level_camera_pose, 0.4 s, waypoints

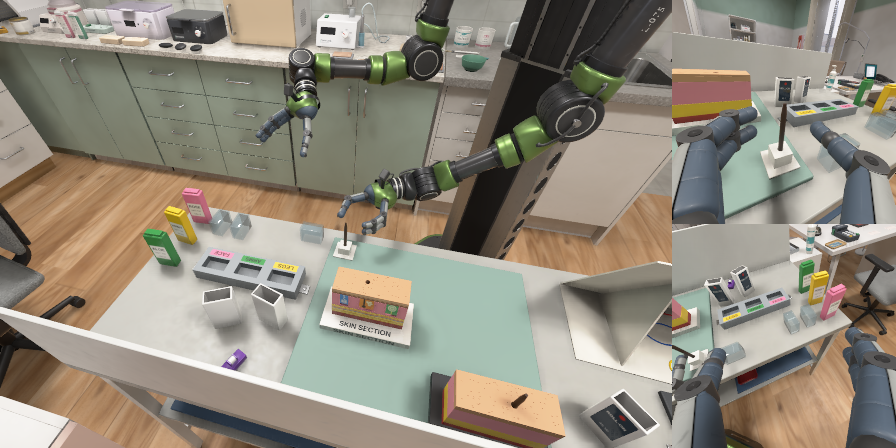R -143 458 776, -47 58 -67, -82 0 57, 126, tips 0 -75 146, 12 74 147, -12 74 147. L 47 561 587, -64 7 -76, -76 0 64, 58, tips 0 38 146, 12 -37 147, -12 -37 147. Base. Camera 660, 0 70 71, 100 0 0
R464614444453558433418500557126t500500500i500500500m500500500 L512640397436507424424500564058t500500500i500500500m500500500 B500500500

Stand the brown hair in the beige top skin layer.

R464615444 L507644391436507424423500564029t500486500i500513500m500512500
